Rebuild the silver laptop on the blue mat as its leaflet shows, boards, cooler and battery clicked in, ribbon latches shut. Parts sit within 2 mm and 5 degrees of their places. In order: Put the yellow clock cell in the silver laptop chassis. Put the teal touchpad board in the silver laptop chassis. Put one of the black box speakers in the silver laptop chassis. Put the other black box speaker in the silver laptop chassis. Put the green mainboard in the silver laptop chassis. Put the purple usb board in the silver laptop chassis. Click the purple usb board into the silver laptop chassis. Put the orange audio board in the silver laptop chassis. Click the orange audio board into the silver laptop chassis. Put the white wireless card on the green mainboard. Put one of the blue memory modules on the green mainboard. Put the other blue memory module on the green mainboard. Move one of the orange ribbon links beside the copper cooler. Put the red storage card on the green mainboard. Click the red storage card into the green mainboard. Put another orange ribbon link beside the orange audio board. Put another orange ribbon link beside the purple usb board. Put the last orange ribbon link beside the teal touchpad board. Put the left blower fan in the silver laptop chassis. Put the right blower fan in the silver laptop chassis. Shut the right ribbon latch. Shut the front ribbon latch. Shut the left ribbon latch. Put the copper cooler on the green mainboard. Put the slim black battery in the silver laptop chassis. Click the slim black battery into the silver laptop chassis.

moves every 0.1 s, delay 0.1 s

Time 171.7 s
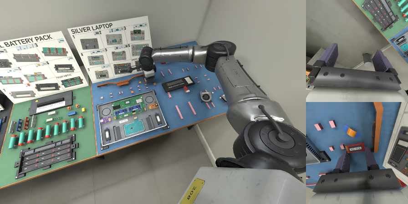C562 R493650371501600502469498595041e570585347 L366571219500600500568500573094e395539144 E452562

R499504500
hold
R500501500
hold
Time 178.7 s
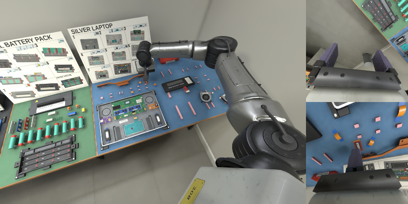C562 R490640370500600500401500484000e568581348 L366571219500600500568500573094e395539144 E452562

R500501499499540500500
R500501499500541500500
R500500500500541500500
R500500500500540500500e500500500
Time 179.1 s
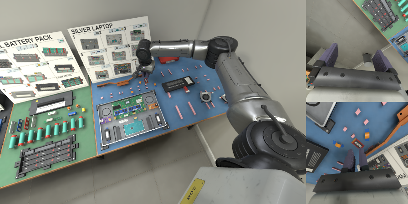C562 R490640370500600500408500539018e568581348 L366571219500600500568500573094e395539144 E452562

R500500500500540500500
R500500500500541499500
R500500500499541499500
R500500500500540500500
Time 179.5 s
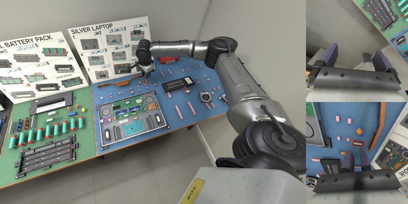C562 R490640370500600500444500583019e568581348 L366572219500600500568500573094e395539144 E452562

R500500500500540500500e500500500
R500500500500540500500
R500500500500541500500
R500500500500541500500
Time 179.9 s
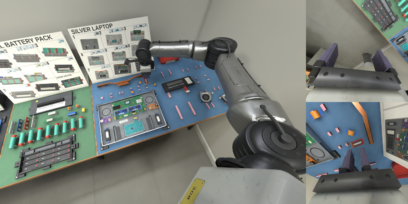C562 R490640370500600500498500600019e568582348 L366572219500600500568500573094e395539144 E452562

R500500500500541500500e501499500
R500500500500540500500
R500500500500540500500
R500500500500540500500
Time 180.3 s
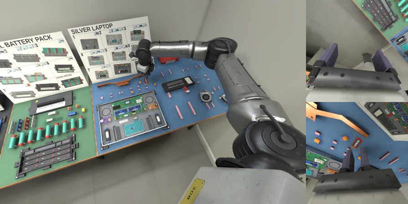C562 R490640370500600500553500585019e568582348 L366572219500600500568500573094e395539144 E452562

R500501500500538500500
R500501500500534500500
R500502500500529500500
R500504500500523500500e500499500
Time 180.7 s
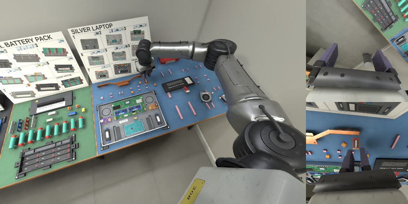C562 R490640370500600500588500547019e569583348 L366571219500600500568500573094e395539144 E452562

R500509500500514500500
R500512500500507500500
R500510500
R500504500
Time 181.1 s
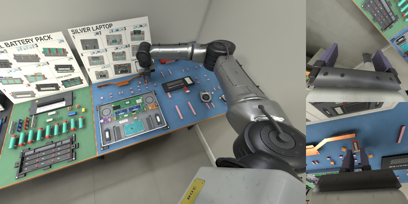C562 R490644370500600500595500530019e568584348 L366572219500600500568500573094e395539144 E452562

hold
hold
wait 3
R498506500
R497512501
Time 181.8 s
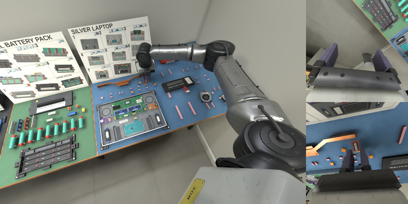C562 R490644370500600500595500530019e568585348 L366572219500600500568500573094e395539144 E452562

R497516500
R499514500
R500511500
R500508500
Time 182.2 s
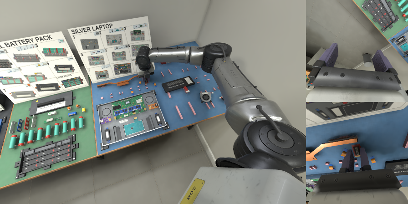C562 R489649370500600500595500530019e566587347 L366572219500600500568500573094e395539144 E452562

R500507500
R500508500
hold
hold
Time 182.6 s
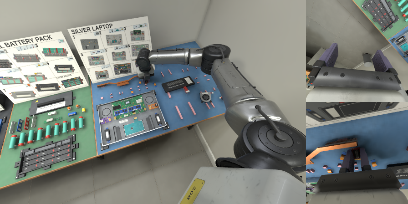C562 R489652370500600500595500530019e566588347 L366572219500600500568500573094e395539144 E452562

hold
R500505500500500500494
hold
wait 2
R501505499
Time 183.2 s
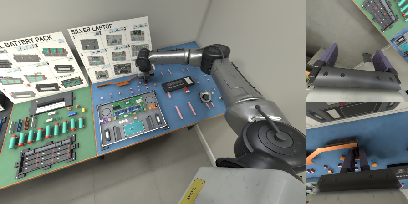C562 R489652370500600500595500530015e566588347 L366572219500600500568500573094e395539143 E452562

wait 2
R501502498
R501498498
R501494498
R501489500
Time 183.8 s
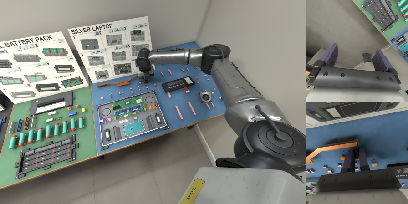C562 R489652370500600500595500530014e566588347 L366572219500600500568500573094e395539144 E452562

R500487501
R500487501
R500488500
R499488498500499500500
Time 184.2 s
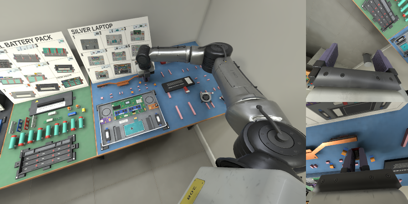C562 R490647370500600500595500530014e567586347 L366572219500600500568500573094e395539144 E452562

R494489493500493500500
R488491485500486500500
R481495476500479500500e486498501
R476498470500474500500e481498501
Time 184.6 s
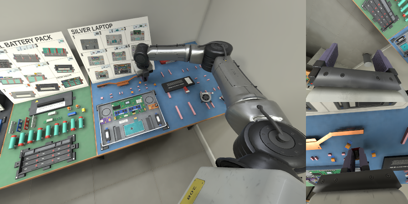C562 R486642366500600500591500542014e566585348 L366572219500600500568500573094e395539144 E452562

R474500468500472500500
R474500468500471500500
R474500468500471500500
R474500467499471500500
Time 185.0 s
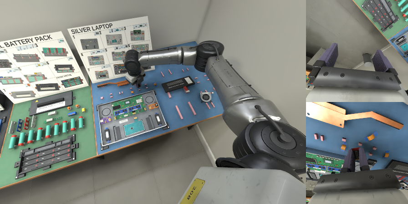C562 R476642353500600500566500575014e558585348 L366571219500600500568500573094e395539144 E452562

R474500467499471500500
R475500468500471500500
R474500468500471500500e472500495
R474500468500471500500e470499494
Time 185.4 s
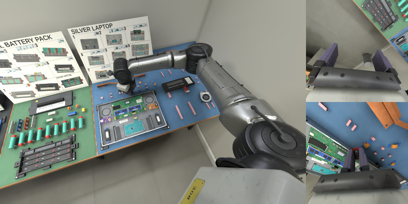C562 R465642340500600500530500595014e547587347 L366571219500600500568500573094e395539144 E452562

R474500468500471500500e470499493
R475500468500471500500e471500492
R476501469500473500500
R479502473500477500500
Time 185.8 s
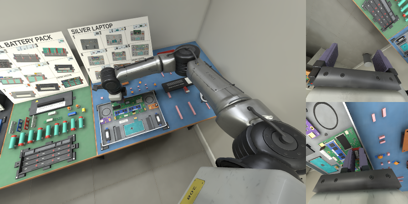C562 R454642327500600500489500599014e535586344 L366572219500600500568500573094e395539144 E452562

R486504482500485500500
R494504492500493501500
R499504499
R500503501
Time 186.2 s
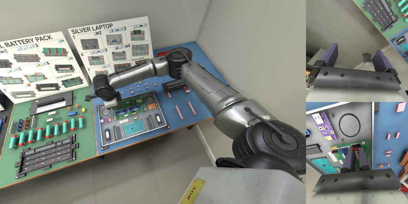C562 R449644320500600500470500596014e527587341 L366572219500600500568500573094e395539144 E452562

R500502500
hold
hold
hold
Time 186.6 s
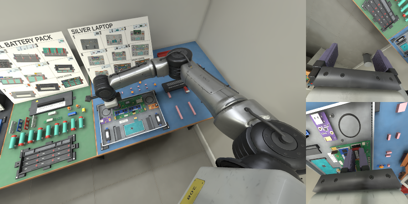C562 R449644320500600500471500596014e528588341 L366572219500600500568500573094e395539144 E452562

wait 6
R500501501500499499500
R500502501
R499502500
R500503500
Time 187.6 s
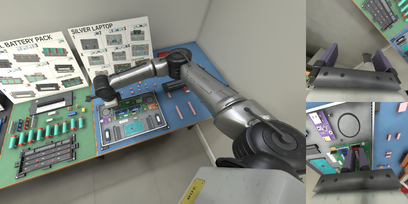C562 R449645321501600500470500595014e527588341 L366572219500600500568500573094e395539144 E452562

R500504500
R500504500
R500504500
R500504500
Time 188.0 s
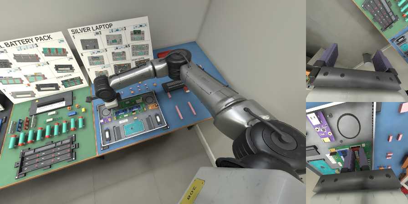C562 R449646321501600500470500595014e527589341 L366572219500600500568500573094e395539144 E452562

R500504500
R500503500
hold
hold
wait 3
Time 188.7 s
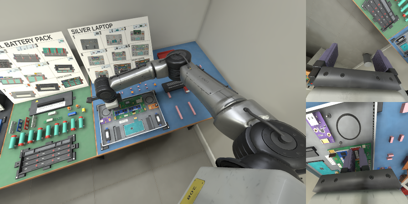C562 R449648321501600500470500595014e527589341 L366572219500600500568500573094e395539144 E452562

R500501500500500500504
hold
hold
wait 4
R500497501
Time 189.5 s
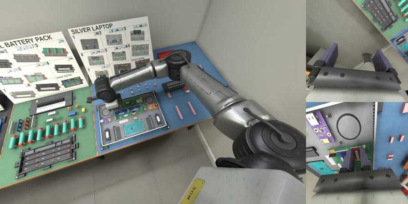C562 R449648320500600500470500595018e527590341 L366572219500600500568500573094e395539144 E452562

R500493501
R500493500
R500497500500500500481
hold
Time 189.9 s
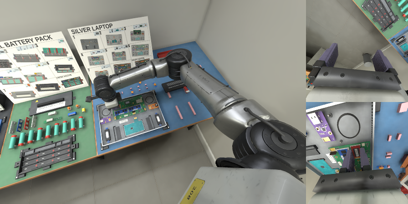C562 R449646321500600500470500595018e527589341 L366572219500600500568500573094e395539144 E452562

hold
R501501500
hold
hold
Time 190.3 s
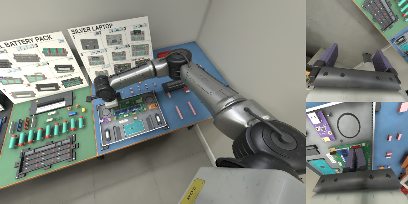C562 R449646321500600500470500595003e527589341 L366572219500600500568500573094e395539144 E452562

hold
R499502500
R500504500
R500505500
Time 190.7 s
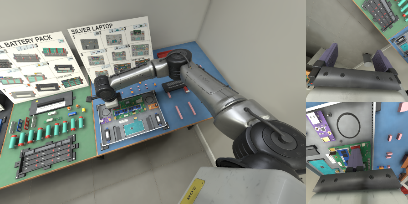C562 R449646321501600500470500595000e528589341 L366572219500600500568500573094e395539144 E452562

R500504500
hold
hold
hold
R500502500
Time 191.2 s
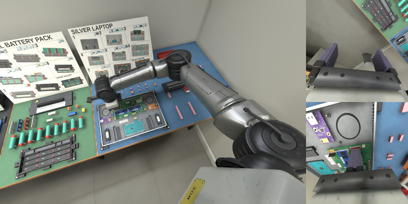C562 R449647321500600500470500595000e527590341 L366572219500600500568500573094e395539144 E452562

R500503500
R500505500
R500506500
R500506500
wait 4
R500495500
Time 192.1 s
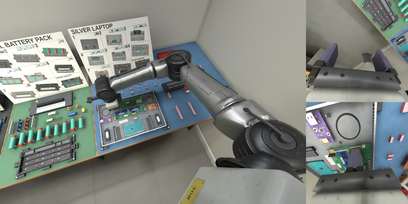C562 R449648321500600500470500595000e527590340 L366572219500600500568500573094e395539144 E452562

R501484501500498500500
R504474506500490500500
R510473512500481500522e510481508
R515482518500471500500e515483509
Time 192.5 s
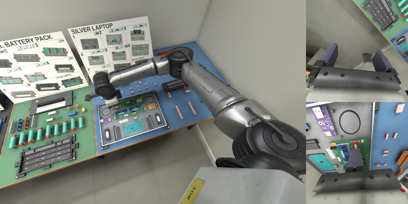C562 R450641322501600500461500592000e528587342 L366571219500600500568500573094e395539144 E452562

R518492522500464500500e520488509
R519498524500460500500
R519499524500459500500
R519500524500459500500
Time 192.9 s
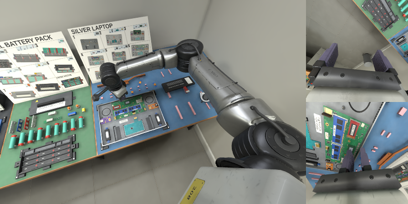C562 R458637331500600500421500562022e536582345 L366572219500600500568500573094e395539144 E452562

R519501524500460500500
R517502523499463500500
R516502520500466500500
R513503517500471500500
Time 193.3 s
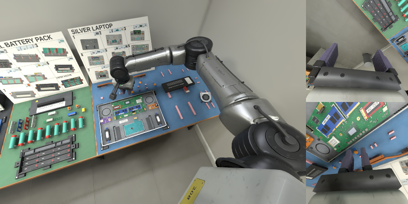C562 R465638341501600499401501511022e545581347 L366572219500600500568500573094e395539144 E452562

R511504514500477500500e509497502
R507508509500485500500e506499501
R504510505500491500500e503502500
R502509502e502502500
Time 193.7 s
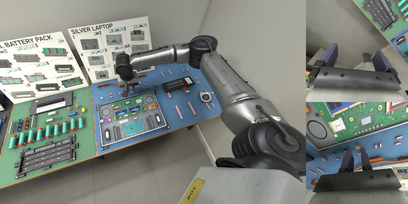C562 R469640345501600500402501482022e549580348 L366572219500600500568500573094e395539144 E452562

R500504500e500501500
hold
hold
hold
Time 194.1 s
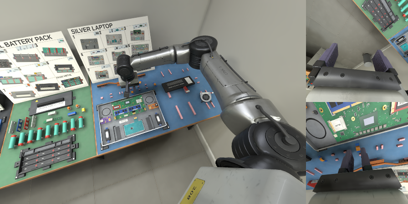C562 R469641346501600500402501480022e550580348 L366571219500600500568500573094e395539144 E452562

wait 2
R499505504500500500478
R498510507500500501500
R498512507
R498510504
R499506502
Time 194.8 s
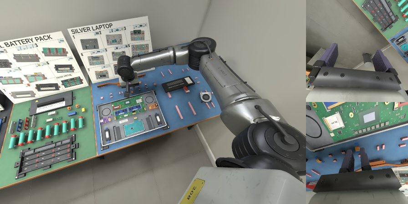C562 R469644348500600499402500480015e549582348 L366571219500600500568500573094e395539144 E452562

hold
hold
hold
hold
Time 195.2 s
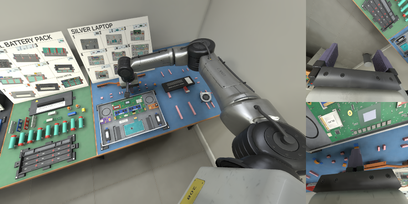C562 R469646348500600500402500480000e549583348 L366571219500600500568500573094e395539144 E452562

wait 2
R500505500
R500509500
R500510499
R500508499501500500500
R500506500
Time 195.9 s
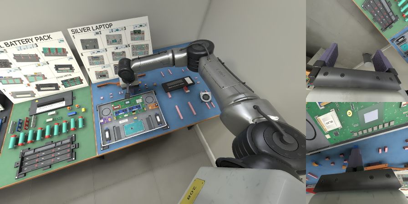C562 R469649348500600500402500480000e548584347 L366571219500600500568500573094e395539144 E452562

R499505500
R500505500
R500506500500501500500
R501506501500505500500
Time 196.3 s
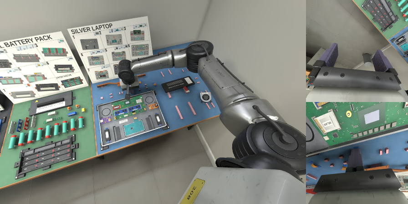C562 R469650348500600501402500480000e548585347 L366571219500600500568500573094e395539144 E452562

R502506501500510500500
R503506501500513500500
R504506501500514500500
R505506502500514499500
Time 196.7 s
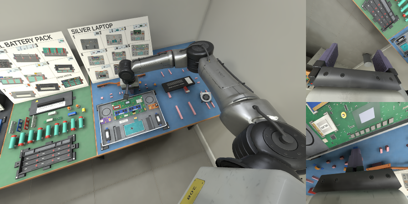C562 R469650348499600500400499491000e549585347 L366571219500600500568500573094e395539144 E452562

R506506502500514499500
R506506502500514499500
R506506502500514499500
R506506502500514499500
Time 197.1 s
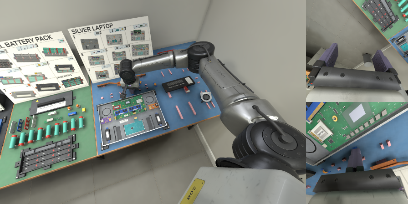C562 R469650348499600500401499510000e550586347 L366571219500600500568500573094e395539144 E452562

R505506502500514499500e501499500
R505506502501514499500
R505506502501514499500
R505506502500514499500
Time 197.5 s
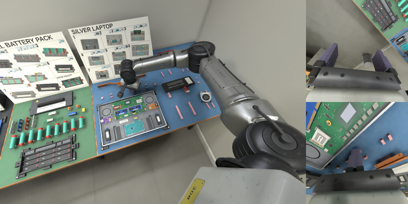C562 R470650348499600500404499529000e550586347 L366572219500600500568500573094e395539144 E452562

R505506502500514499500
R505506502500514499500
R506506502501514498500
R506506503501515498500
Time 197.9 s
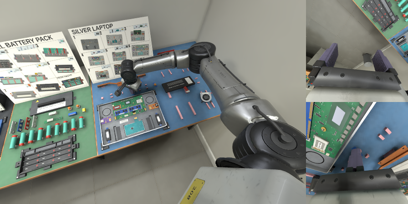C562 R470650348498600500411499546000e551586347 L366572219500600500568500573094e396539144 E452562

R506506502500514499500
R505506502500514499500
R505506502500514499500
R505506502501514498500
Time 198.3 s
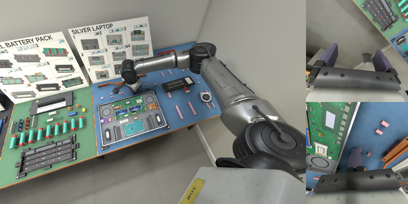C562 R471650348499600500422499562000e552587347 L366572219500600500568500573094e395539144 E452562

R505506502501514498500
R506506502500514499500
R506506502500514499500
R506506502500514498500
